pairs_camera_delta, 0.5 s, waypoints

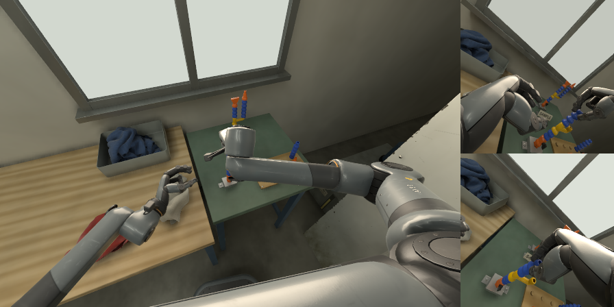R -6 -9 661, 7 53 85, -26 -81 53, 10, tips 17 33 124, 24 58 125, 6 60 125, -13 42 59. L -143 78 641, 85 -27 45, 51 67 -55, 33, tips 17 -22 124, 26 -72 125, 6 -72 125, -13 -40 67. Base. Head -10 51. Camera 1542, 0 -63 -78

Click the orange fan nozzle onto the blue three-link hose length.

R: position x=+0 y=-1 z=-1 rotation rx=-0.4 ry=-0.1 rz=+0.1 grip=+28 thumb thumb_x=+0 thumb_y=-15 thumb_z=+0 index index_x=+1 index_y=+18 index_z=-1 middle middle_x=+0 middle_y=+15 middle_z=-1 ring ring_x=+0 ring_y=-1 ring_z=+5 | L: position x=+0 y=+0 z=+0 grip=+1 thumb thumb_x=+0 thumb_y=+0 thumb_z=+0 index index_x=-1 index_y=+0 index_z=+0 middle middle_x=+0 middle_y=+0 middle_z=+0 ring ring_x=+0 ring_y=+0 ring_z=+0 | head pan=-0.2 tilt=+0.0
